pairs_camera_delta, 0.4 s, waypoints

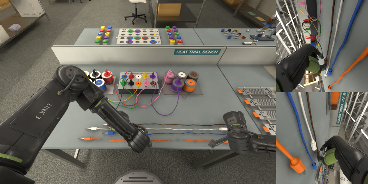R 488 157 610, 78 30 55, -11 -80 59, 10, tips 15 29 124, 15 65 126, 6 43 74, -10 40 66, -22 39 60. L -128 156 613, -78 30 55, -11 80 -60, 11, tips 15 -28 124, 15 -65 125, 7 -44 75, -10 -40 66, -22 -39 60. Base. Head 0 50. Camera 591, 0 -64 -77

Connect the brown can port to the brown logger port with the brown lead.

R: position x=+0 y=+7 z=+8 rotation rx=+0.0 ry=-0.2 rz=-0.1 grip=-10 thumb thumb_x=+1 thumb_y=+6 thumb_z=+0 index index_x=+1 index_y=-8 index_z=+0 middle middle_x=+0 middle_y=+0 middle_z=-1 ring ring_x=+0 ring_y=+0 ring_z=-1 little little_x=+1 little_y=+0 little_z=+0 | L: position x=+0 y=+6 z=+8 rotation rx=+0.0 ry=+0.2 rz=+0.2 grip=-8 thumb thumb_x=+0 thumb_y=-5 thumb_z=+0 index index_x=+0 index_y=+8 index_z=+0 middle middle_x=-1 middle_y=+0 middle_z=+1 ring ring_x=+0 ring_y=+1 ring_z=+0 little little_x=+0 little_y=+0 little_z=+0 | base forward=+0 left=+0 turn_left=+0.0
